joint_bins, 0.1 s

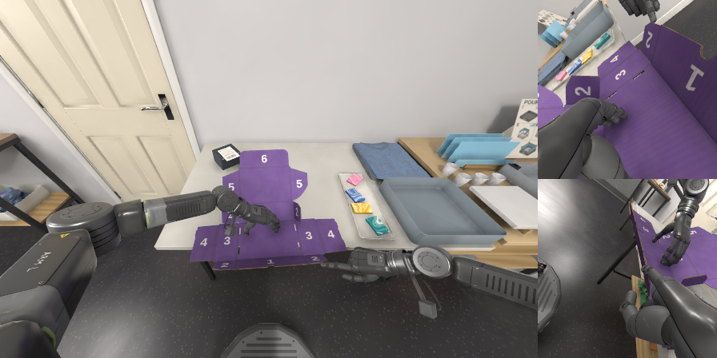R joints 41 82 -79 118 105 -27 -59, 291 -263 800, 4 9 -100, 34 94 9, 0, tips 32 78 95, 26 146 94, 5 40 64, -10 38 59, -22 37 54. L joints 69 31 -94 86 95 -40 -39, 452 27 796, 1 -2 -100, -11 99 -2, 96, tips 16 8 123, 21 -106 124, 4 -106 126, -13 -107 122, -28 -105 102. Torso joints 311. Base. Head 0 41. Camera 86 -2 1408, 73 0 -68, 0 -100 0

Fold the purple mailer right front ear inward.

128 128 128 128 128 128 128 1 128 128 128 128 127 130 128 128 128 128 128 128 128 128 128 128 128 128 128 128 128 128 255 128 128 128 128 128 128 128 128 128 128 128 128 128 128 128 128 128 128 128 128 128
